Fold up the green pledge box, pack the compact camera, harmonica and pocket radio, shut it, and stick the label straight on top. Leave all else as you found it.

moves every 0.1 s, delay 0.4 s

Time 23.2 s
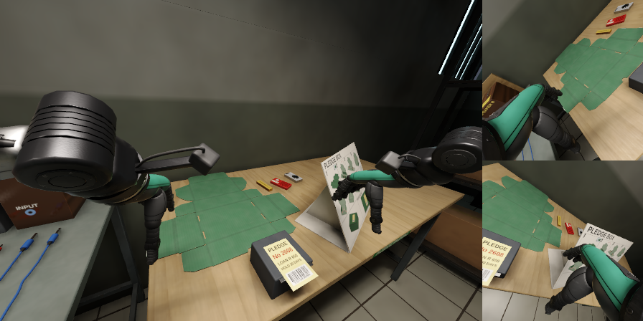C523 R580565329500600499481501598095t515488623i521606624m504606625r487607622l472604602e628514232 L472560306501600501519500402096t515512623i521394624m504394625r487393622l472396602e397530253 E488509

hold
R489494499499498500500t500506501i500494501m500494500r500494500l500496502 L491502498500502500500
R471485499498495499500t500511501i500489501m500488500r500488500l500491504 L477505495500505500500
R457477499497492499500t500511501i500488501m500488500r500488500e494496529 L464508493500508500500
R452474499496491498500t500512500i500488500m500488500r500488500e484478528 L457509492500509500500
R449473498496491498500t500512500i500489500m500488500r500488500l501495503e475464524 L456510492500509500500
R448473497496490499500t500512500i500489500m500488500r500488500l501490503e470462522 L457510491500509500500
R449472498496490500500t500507500i500498500m500498500r500494500l501490503 L458509491500509500500
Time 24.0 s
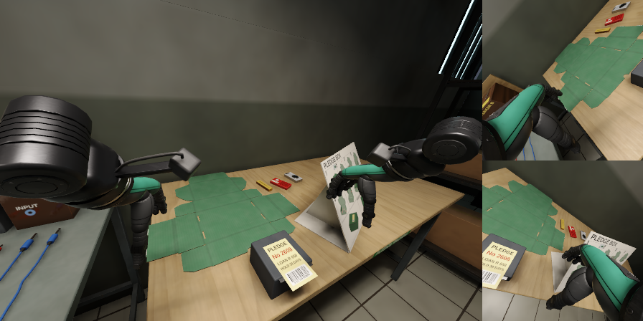C523 R572561328501600498477503597085t515496624i521596626m504598625r487598622l472598605e627515236 L465561305500600501514500401096t515512623i521394624m504394625r487393622l472396602e393532249 E488509

R449473498496490500500t501522497i500490499m500495499r500496500l500492501 L458509492500509500500
R451475498496491499500t500502500i500498500m500497500 L461509493500509500500
R454476498496492499500t501513498i500491499m500493499r500499500e470484521 L465508494500508500500
R461479499497493500500t499491501i500502500m500499500e479495523 L470506494500506500500
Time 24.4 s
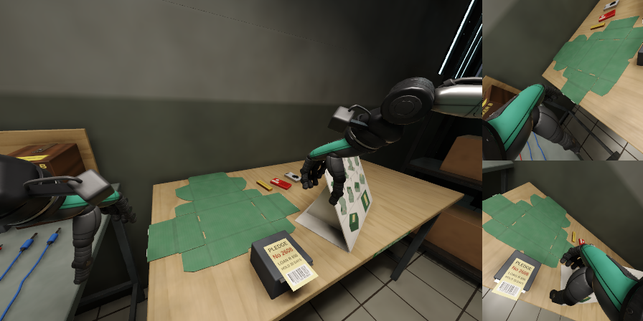C523 R552549328505600492464510593057t515510624i521583626m504583625r488583622l473589609e619502247 L447565302500600501501501400096t515512623i521394624m504394625r487393622l472396602e382537229 E488509

R469483499498494500500e485502523 L475505495499505500500
R480489499498496500500e491503516 L484503497
R492496499499498501500 L493502499500501500500
hold
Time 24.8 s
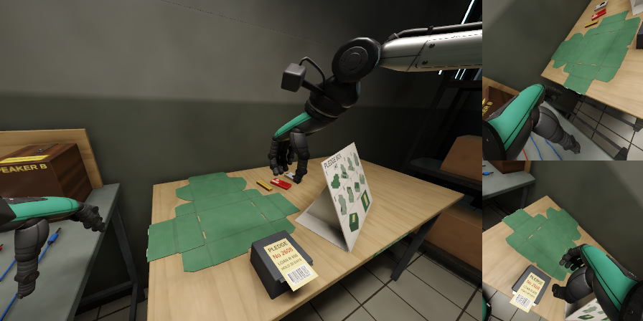C523 R532538327509599486453516587040t516522623i521576625m504579625r488581622l473583609e605491256 L432569299500600501488501401096t515512623i521394624m504394625r487393622l472396602e379540210 E488509

hold
hold
hold
hold
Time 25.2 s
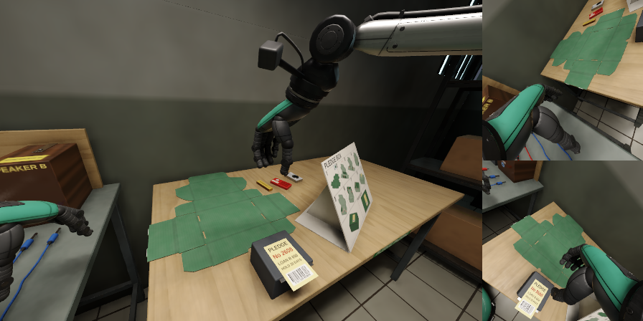C523 R525535327509598485449517584051t514513624i521580625m504580625r488581622l473583609e600492263 L426570298500600500485500401096t515512623i521394624m504394625r487393622l472396602e379541203 E488509

B501496501
B503488503
L502499500 B505480505
B507472507
B508465509
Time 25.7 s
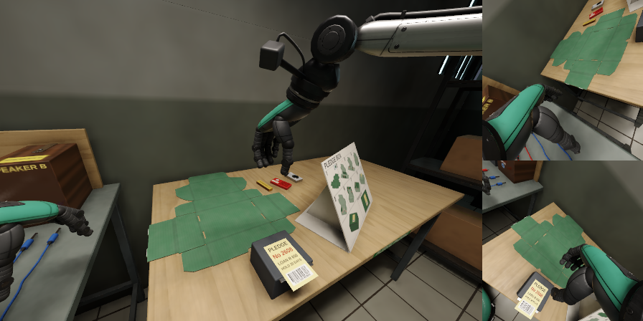C523 R525535327509599485449517584051t514513624i521580625m504580625r488581622l473583609e600492262 L426570298500600500485500401096t515512623i521394624m504394625r487393622l472396602e379541203 E488509

B510458512
B512452513
B513446514
B514441516
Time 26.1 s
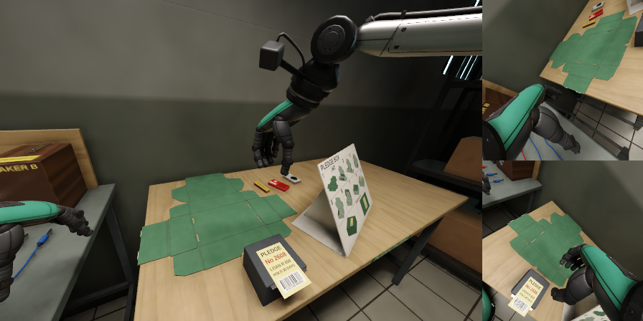C523 R525535327509599485449517584051t514513624i521580625m504580625r488581622l473583609e599493262 L426570298500600500485500401096t515512623i521394624m504394625r487393622l472396602e377541203 E488509

B516437517
B517433518
R500500501 B517431518
B518430519
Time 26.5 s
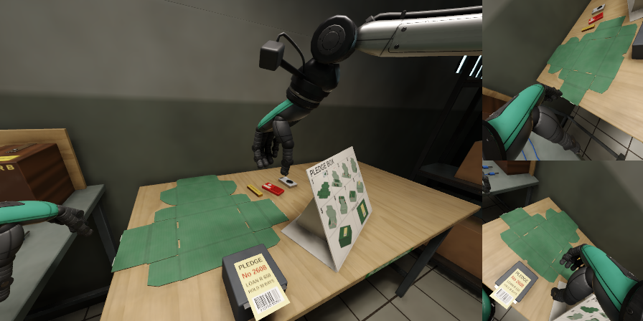C523 R525535327509599485449517584051t514513624i521580625m504580625r488581622l473583609e598492261 L426570298500600500485500401096t515512623i521394624m504394625r487393622l472396602e376541203 E488509

B518429519
B518429519
B517430518
B516433518
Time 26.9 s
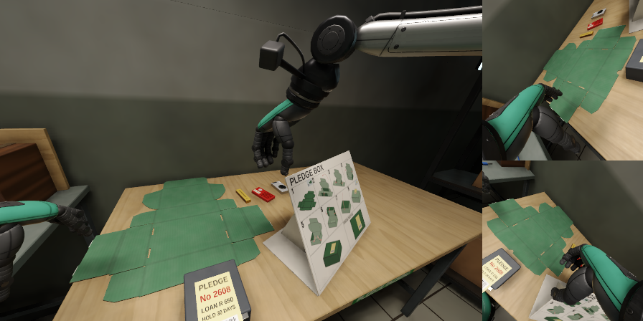C523 R525535327509599485449517584051t514513624i521580625m504580625r488581622l473583609e597492260 L426570298500600500485500401096t515512623i521394624m504394625r487393622l472396602e375541202 E488509

B516436517
B515440516
B514445515
B512451513
